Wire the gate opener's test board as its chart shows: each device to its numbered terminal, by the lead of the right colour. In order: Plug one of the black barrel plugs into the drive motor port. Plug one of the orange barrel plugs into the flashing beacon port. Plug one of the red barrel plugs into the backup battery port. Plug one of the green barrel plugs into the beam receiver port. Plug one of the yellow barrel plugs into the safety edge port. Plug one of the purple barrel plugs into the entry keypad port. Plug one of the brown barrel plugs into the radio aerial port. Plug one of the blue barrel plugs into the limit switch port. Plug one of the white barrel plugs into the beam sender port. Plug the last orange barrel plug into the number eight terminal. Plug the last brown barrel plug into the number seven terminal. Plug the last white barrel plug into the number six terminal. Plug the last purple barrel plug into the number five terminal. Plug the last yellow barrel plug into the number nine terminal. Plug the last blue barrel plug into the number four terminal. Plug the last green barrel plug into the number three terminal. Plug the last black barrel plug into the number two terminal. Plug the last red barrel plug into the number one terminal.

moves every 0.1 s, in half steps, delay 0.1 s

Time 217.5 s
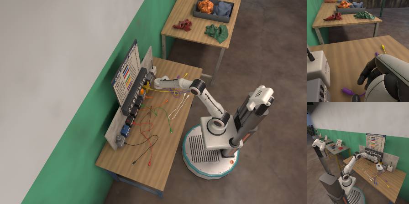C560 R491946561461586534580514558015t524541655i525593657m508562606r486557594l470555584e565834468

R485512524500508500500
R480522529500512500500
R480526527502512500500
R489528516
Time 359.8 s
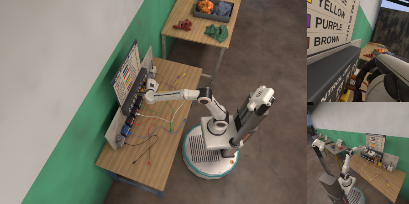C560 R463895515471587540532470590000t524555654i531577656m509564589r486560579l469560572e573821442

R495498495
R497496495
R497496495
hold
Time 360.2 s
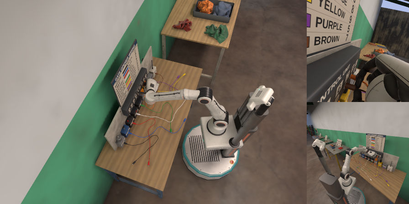C560 R464895514471587540531469590000t525555654i531577657m509564589r486560579l469560572e574821441

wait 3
R495498497t501509495i498488493m500499503r500500502l501499502
Rt500497499i495503498m500499508r500498508l502497507
R497498495t499488502i494513500m499498514l501498506
R501498496t500486503i496515501m499500510r500498510l501498509
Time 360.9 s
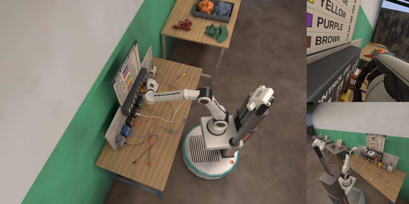C560 R463895514471587539530469590000t525554654i528577656m509563592r486560582l470558575e574821441

R504496499t500489501i498512501m500502505r500499507l500499506
R506496501t500496499i499504500m500500503r500498504l500499505
R508496500r500500502
R515490497500500502500i500499500m500499502
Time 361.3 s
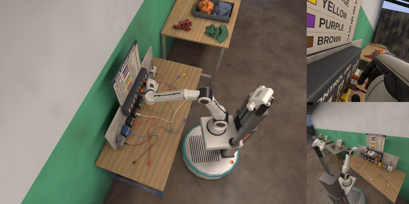C560 R463895514471587539530469590016t525541655i524593656m509564602r486557593l470556584e574821441

R526478491499502504500m500499502
R548466483496504507500
R574460476493508513500
R604468478487520524500
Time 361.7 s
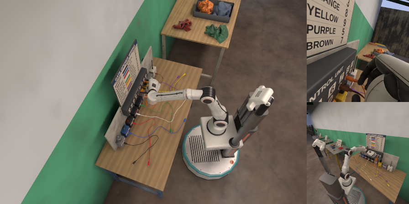C560 R469891512468587539532471590014t524541655i524592657m509562605r486557594l470556585e581817440

R624484482479532533500
R629504489474540536500
R632518492473548535500
R630534493473552531500
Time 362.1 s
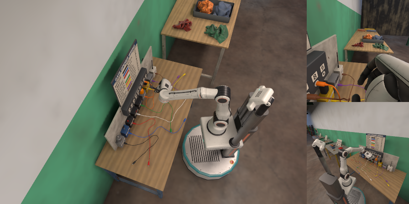C560 R493887507456582536555493583014t524541655i524592657m509561606r486557594l470556585e604810436

R624548494476554526500
R619562497477558522500
R610570500478556516500
R602580502480556508500
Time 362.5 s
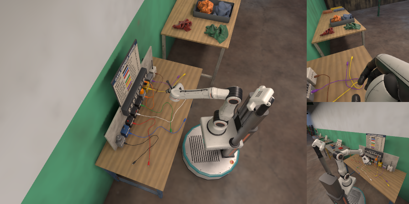C560 R520897506451577541581523554014t524541655i524592657m509561606r486557594l470556585e620809433

R597588503481558502500
R583594504482554496500
R576602507484550491500
R563604511485544483500
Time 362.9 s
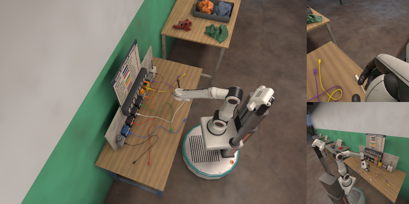C560 R542917507466581547594532513014t524541655i524592657m509561606r486557594l470556585e618809434

R555604511486538479500
R536584513487524481500
R526566513491514484500
R516544511494508489500
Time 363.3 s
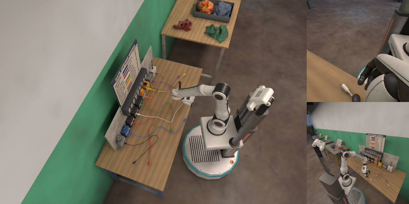C560 R555939509490589545597520483014t524541655i524592657m509561606r486557594l470556585e598812444

R506524509497504493500
R503508505
hold
hold
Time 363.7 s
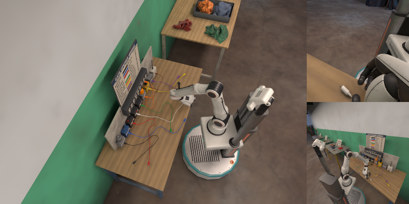C560 R558946511497590543597513479014t524541655i524592657m509561606r486557594l470556585e590815449

R500500500
R502502502
R503506517498500500500
R508514532
